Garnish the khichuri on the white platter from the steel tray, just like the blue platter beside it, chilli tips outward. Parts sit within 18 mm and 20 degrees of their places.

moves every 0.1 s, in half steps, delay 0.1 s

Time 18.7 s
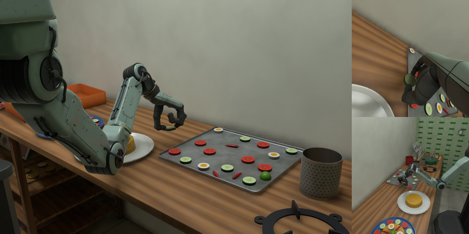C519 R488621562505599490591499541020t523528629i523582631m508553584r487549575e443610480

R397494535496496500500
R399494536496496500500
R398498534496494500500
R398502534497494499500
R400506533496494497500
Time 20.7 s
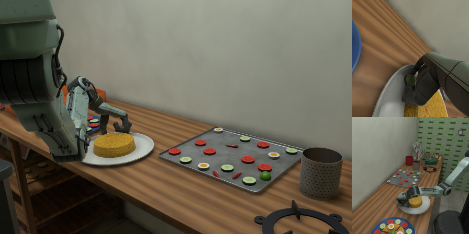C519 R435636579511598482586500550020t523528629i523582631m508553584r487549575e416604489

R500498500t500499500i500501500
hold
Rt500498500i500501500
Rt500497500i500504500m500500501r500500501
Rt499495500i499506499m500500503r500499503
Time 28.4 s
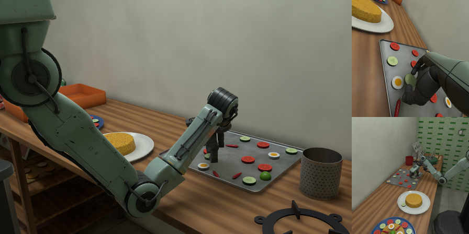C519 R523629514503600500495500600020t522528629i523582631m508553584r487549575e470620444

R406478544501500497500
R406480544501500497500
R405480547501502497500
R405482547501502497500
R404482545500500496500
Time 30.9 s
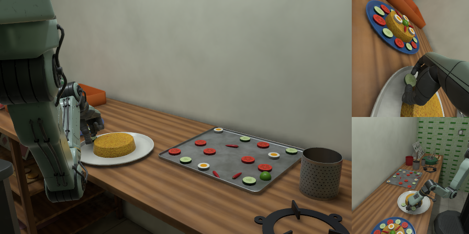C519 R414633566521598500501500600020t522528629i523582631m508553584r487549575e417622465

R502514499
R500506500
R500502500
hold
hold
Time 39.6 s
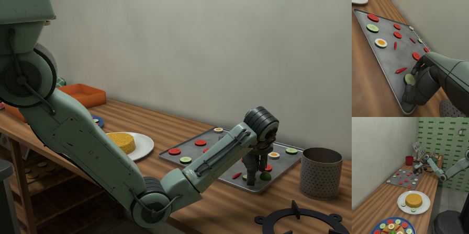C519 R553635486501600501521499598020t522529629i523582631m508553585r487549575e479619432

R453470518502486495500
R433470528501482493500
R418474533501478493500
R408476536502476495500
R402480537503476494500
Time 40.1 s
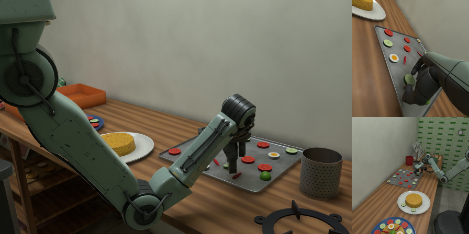C519 R536627492507600502505497600020t522529629i523582631m508553585r487549575e473622434

R403482539503478494500
R400484538502478495500
R400486538503476496500
R401486540503476496500
R401486540503478496500
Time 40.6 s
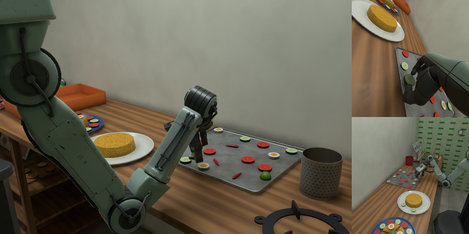C519 R512623502513599506486495599020t522529629i523582630m508553585r487549575e461627437

R401488540504478498500
R400488538504476498500
R402488537504476498500
R401490540504476498500
R401490540502478499500
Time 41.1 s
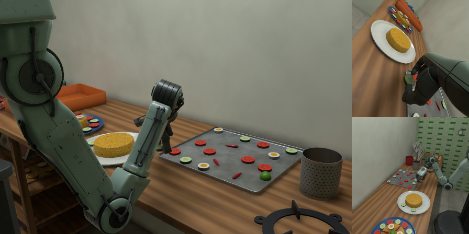C519 R482619514515598513462494592020t522529629i523582630m508553585r487549575e451629440

R401490540502478499500
R401492540502476499500t500502499i500498500
R403496539500476500500
R401496540500478500500
R401498540500478500500
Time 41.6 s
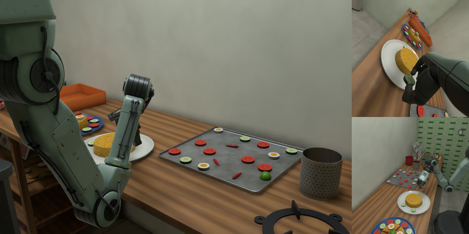C519 R458617524515598516445495583019t522529629i523582631m508553585r487549575e443629446

R401502540500476500500i500501500m500500505r500499505
R401506540500476500500t500501501i500501500
R422508531500482500500
R463504515r500500501
hold
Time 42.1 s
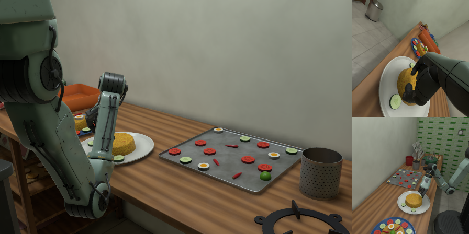C519 R431618534513598518429497570017t522531629i523581631m508553589r487548580e435628453

hold
R500496500500500500500t500498500i500502500
R498494501t500494500i499506500
R498494501t500492500i499507500
hold
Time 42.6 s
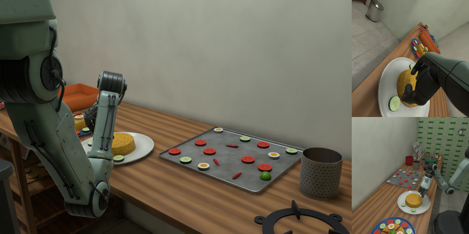C519 R431617534513598518429497570022t522528629i522585631m508553589r487548580e435628453

hold
hold
R502500499500508500500
R504500498498518501500
R507498496499526503500
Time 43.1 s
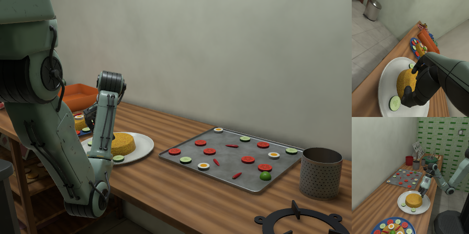C519 R431617534513598517432497573028t522523629i522589631m508553589r487548580e435628453

R510496497500532504500
R513494495498536505500
R515494494498536505500
R520492494500534504500
R523492493500534504500
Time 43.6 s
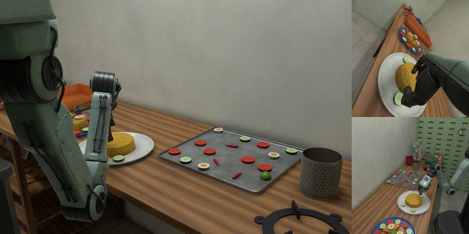C519 R434616533513598512455495589028t522523629i522589631m508553589r487548580e433629451

R528492490500536504500
R530494489500536504500
R530504489500536504500
R528518490498534505500
R523530493498534505500
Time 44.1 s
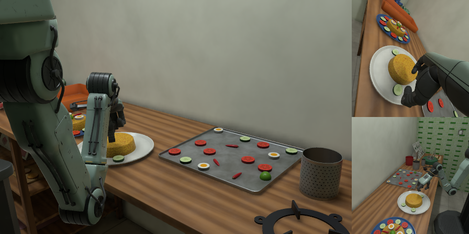C519 R442615530511599507492493599028t522523629i522589631m508553589r487548580e433630448

R516536496498536505500
R507538496498536505500
R504536498500534504500
R502532499500534504500
R499528498498534505500
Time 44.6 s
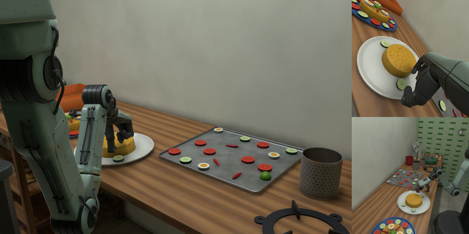C519 R445625528506600503526495597028t522523629i522589631m508553589r487548580e429632440

R500524500498536505500
R500520500498536505500
R499516498498534505500
R499512498500534504500
R500508500499528503500
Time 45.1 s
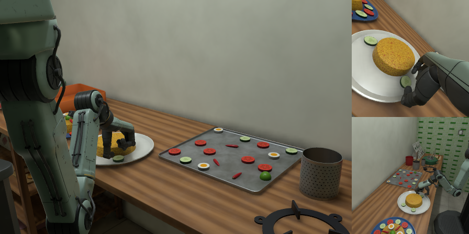C519 R445631528501600501557499582028t522523629i522589631m508553589r487548580e427633438

R500506500498520501500
R500502500498510501500
R500500500500504500500
hold
hold
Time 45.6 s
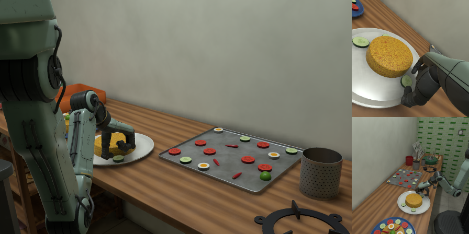C519 R445632528500600500567500574028t522523629i522589631m508553589r487548580e426633439

R500514500500512500500t500501500i500498500
R498526501500524500500t500504500i501495500
R497524499500518500500i501495500
R499514498t500505500i501495500
Rt500504500
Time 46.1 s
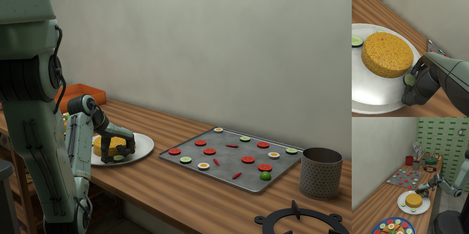C519 R445636528500600500576500565023t522527629i523584631m508553589r487548580e425633438

Ri500498500
Rt500499499i500499499
Ri500498499m500500498r500500498
Rt500500499i500497499m500500497r500500497
R500500500m500500496r500500497
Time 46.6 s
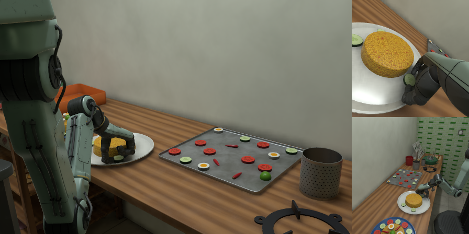C519 R445637528500600500575500566021t522527629i523582630m508553588r487548579e425633438

Rr500501497
R500496500m500500498
R500490500
R500484500r500500499
R500482500
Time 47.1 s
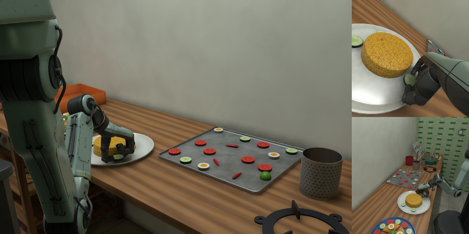C519 R445636528500600500575500566021t522528629i523582630m508553585r487549576e425633438

R500488500
hold
hold
R501496502498492501500
R499494503497482499500
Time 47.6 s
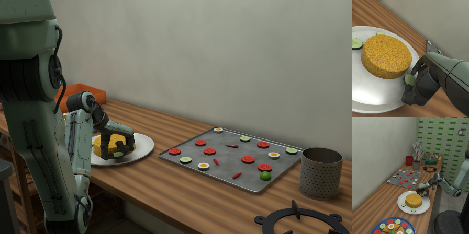C519 R445633528500600500575500566021t522528629i523582630m508553585r487549575e425633440

R500488500498474496500
R500484500497468495500
R501478502497464495500
R499472503497464495500
R496466502497464495500
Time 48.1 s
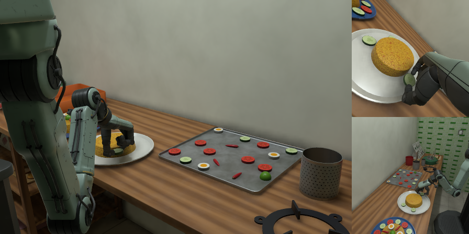C519 R445629528504600498553500585021t522528629i523582630m508553585r487549575e426632441

R493462504498464496500
R481460507498466496500
R470464511497466495500
R456476516497464495500
R447490520497464495500
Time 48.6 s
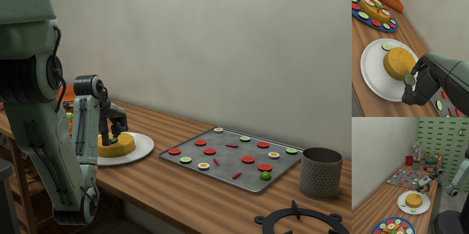C519 R440619530511599498522500598021t522528629i523582630m508553585r487549575e428630448

R445502519500466496500
R447510519500466496500
R451516519500464496500
R455518517502464495500
R458522515502464495500
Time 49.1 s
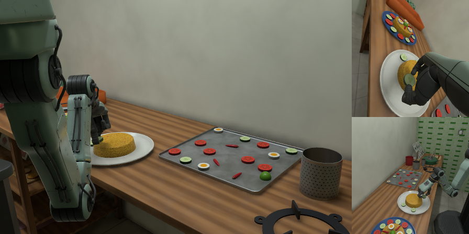C519 R426621536517599502487500599021t522528629i523582630m508553585r487549575e425629451

R463524512503466496500
R470524511503466496500
R473526509503464496500
R480526508503464496500
R487528505504464495500
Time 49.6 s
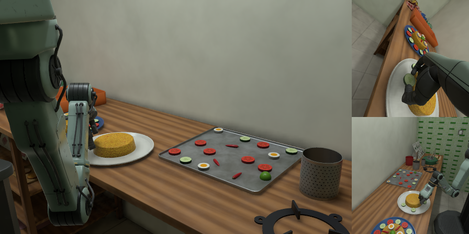C519 R417627539520598510455500589021t522528629i523582630m508553585r487549575e424630448

R492526502504464495500
R496524500503466496500
R498520501504472498500
R500518500504480498500
R500514500502490499500
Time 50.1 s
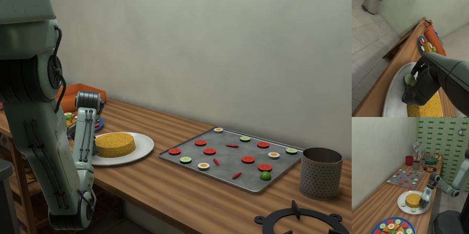C519 R415634540519596519430500571021t522528629i523582630m508553585r487549575e426631445

R500510500
R500506500
R500504500
hold
hold
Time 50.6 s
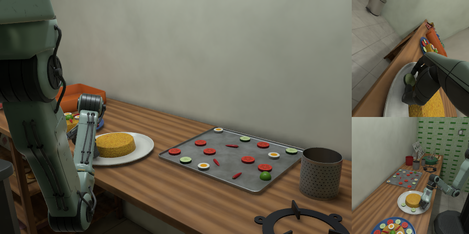C519 R415636541519596520428500570021t522528629i523582630m508553585r487549575e426632443

hold
Ri500499500
Rt500501500i500499500
R499498498t500499500i500501500
hold
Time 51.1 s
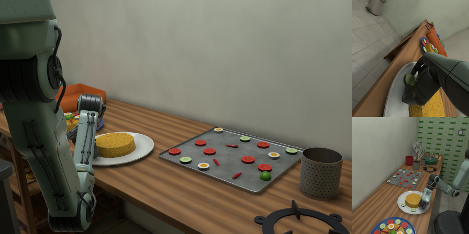C519 R415636540519596520428500570020t522528629i523582631m508553585r487549575e426632443

R500500500t500498500i500502500
Rt500497500i500505500m500500501r500500501
Rt500496500i499506500m500500503r500499503
Rm500500504r500499504
Rt500499500
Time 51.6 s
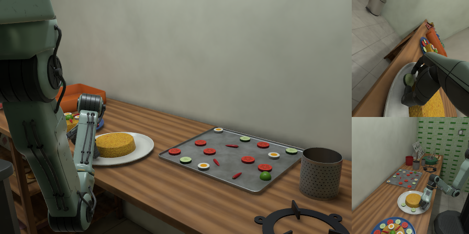C519 R415636540519596520428500570027t522524629i522588631m508553587r487548577e426632443

R500494500m500500502r500500502
R500486500
R502470499498504501500
R508456498496512502500
R528450497497520504500
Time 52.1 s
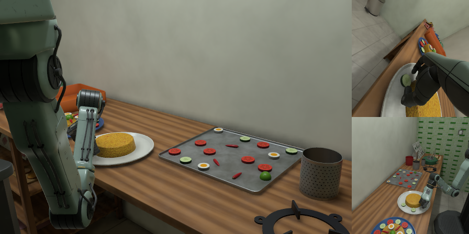C519 R415631540519596519430500571028t522523629i522589631m508553589r487548579e426631446

R554452490496526505500
R578462485496528505500
R592478482497530506500
R599490483495530507500
R601496482496530505500
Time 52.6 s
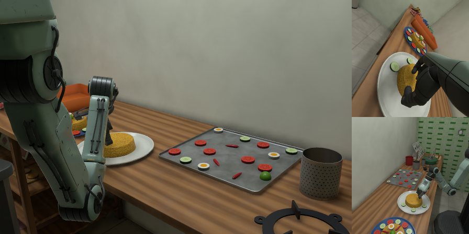C519 R431622537518598512448499585028t522523629i522589631m508553589r487548579e431629451

R603502481496530505500
R600506480497528506500
R601510482498528505500
R601512482497530504500
R600514480496530505500
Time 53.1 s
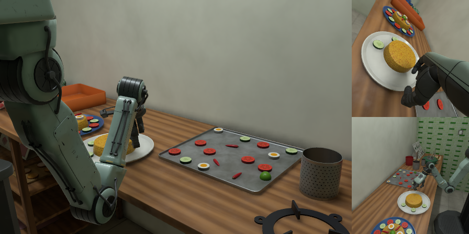C519 R462623531513599504476499597028t522523629i522589631m508553589r487548579e440629449

R600514480498530505500
R600514480500530504500
R600514480500528504500
R595516480498528505500
R588518484501530506500
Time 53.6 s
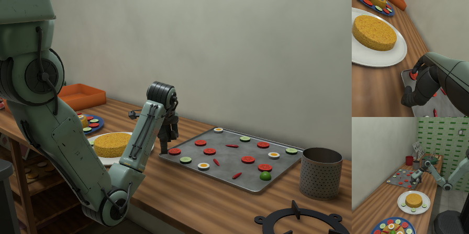C519 R489627525506600500504500600028t522523629i522589631m508553589r487548579e449628446

R574518487501530506500
R557518489500528504500
R535518493501524502500
R514518497501520502500
R504512498501512502500
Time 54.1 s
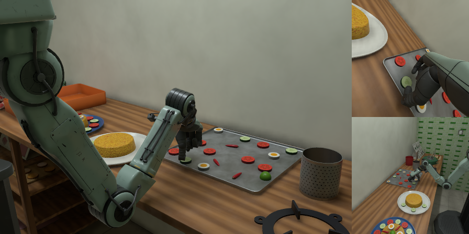C519 R505632522500600499529501596028t522523629i522589631m508553589r487548579e454627444

hold
hold
R500508504499504498500
R500518509499506498500
R499516507
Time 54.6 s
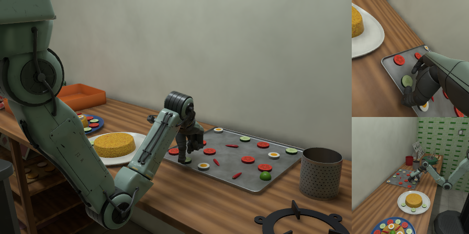C519 R505633522500600500534500594028t522523629i522589631m508553589r487548579e452628443

R501510502
R502506504
R504504507
R506504517
R507504523
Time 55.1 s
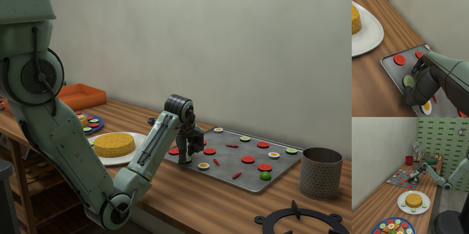C519 R506636524500600499535501594028t522523629i522589631m508553589r487548579e451628443

R508504520
R505502513
hold
R498500496
hold
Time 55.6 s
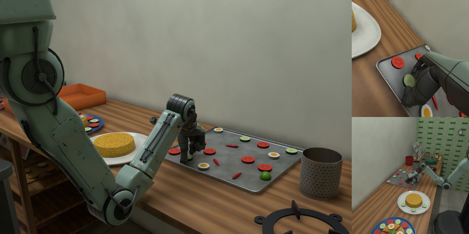C519 R507637528500600499535501594028t522523629i522589631m508553589r487548579e453627445

hold
hold
R497500499t500504500i500496500
R496500500t500505500i500495500
Rt500505500i500495500
Rt500504500i500495500
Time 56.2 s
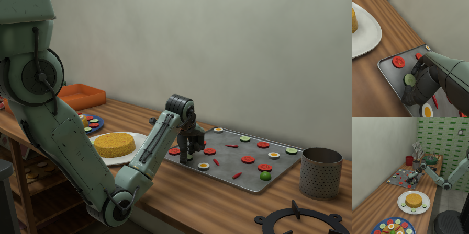C519 R506637527500600499535500594023t522527629i522585631m508553589r487548579e452627445

Ri500497500
Rt500498500i500499500
Rt500499499i500499499m500500498r500500499
Rt500501499i500497499m500500497r500501497
Rm500500496r500500497
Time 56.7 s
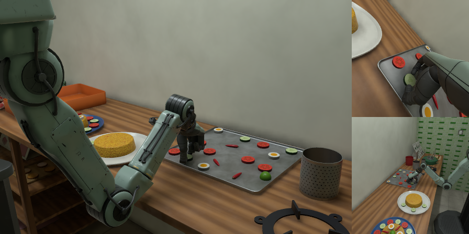C519 R506637527500600499535500594021t522527629i523582630m508553588r487548579e452627445

Rr500501497
hold
Rm500500499
hold
hold
R500492500
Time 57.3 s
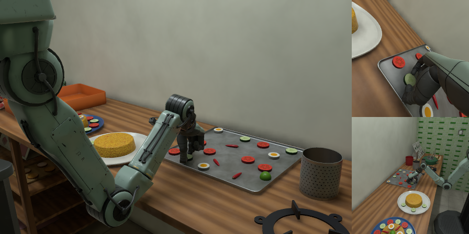C519 R506637527500600499535500594020t522528629i523582631m508553585r487549575e452627445

R497482499501502502500
R482472500502508504500
R463466499503516505500
R436472499504524507500
R414482499505530509500
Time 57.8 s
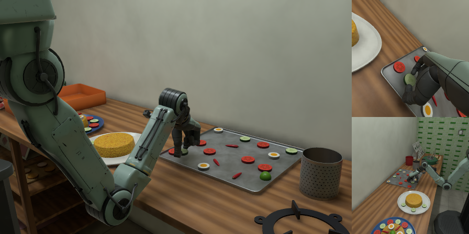C519 R501631527497600502543500590020t522528629i523582631m508553584r487549575e451627446

R400490498505532509500
R393496497506532511500
R391500498507532510500
R393504497507532510500
R395506498507530510500
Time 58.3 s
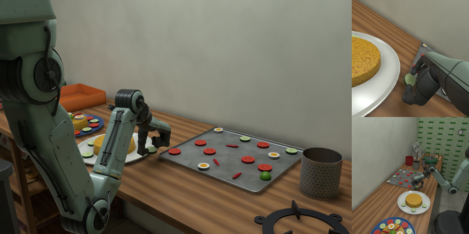C519 R472629527491599510569499572020t522528629i523582631m508553584r487549575e437632440

R398508499509530509500
R407510499509532509500
R419510499509530509500
R432512499508524507500
R444514500505518506500
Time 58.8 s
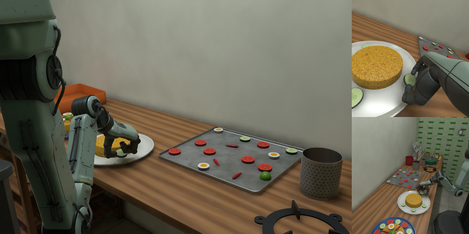C519 R446631527488597522587499549020t522528629i523582631m508553584r487549575e426634432

R459520499502510504500
R475522499
R489518501
R496512502
hold
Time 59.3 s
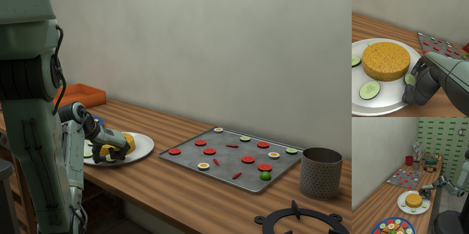C519 R438636527488596525590500543020t522528629i523582631m508553584r487549575e424635428

R499502498
hold
hold
hold
R500498500t500500499i500499500
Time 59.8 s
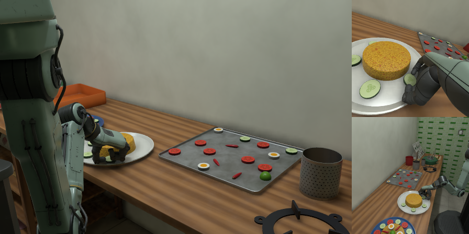C519 R438636527488596525590500543020t522528629i523582631m508553584r487549575e424635428

Rt500499500i500501500
hold
Ri500501500
Rt500498500i500503500m500500501
Rt499495500i499506499m500500503r500499502
